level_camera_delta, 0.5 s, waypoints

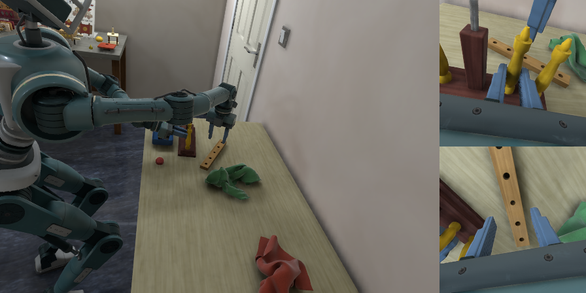R 96 608 1000, 0 100 0, 94 0 -34, 52. L -29 628 1026, 96 26 9, 9 1 -100, 19. Base. Camera 696, 9 54 84, 98 -17 0

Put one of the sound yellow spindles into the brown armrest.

R501501500500500500500 L501503500500500500482 B500500500
